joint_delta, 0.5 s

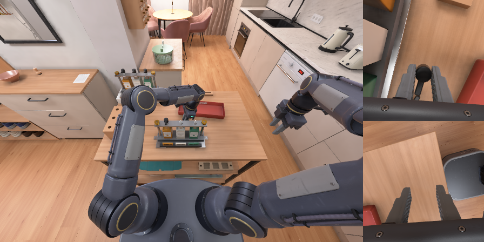R joints -52 5 -80 98 -13 72 75, 351 -419 232, 0 0 -100, -98 18 0, 36. L joints -22 65 16 65 -43 80 -28, 524 -21 63, -4 25 -97, 98 18 0, 22. Torso joints 577. Base. Head 0 53. Camera 48 -2 683, 61 0 -80, 0 -100 0

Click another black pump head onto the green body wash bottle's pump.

R499500500500500500501500 L444386597566437536137488 E501500
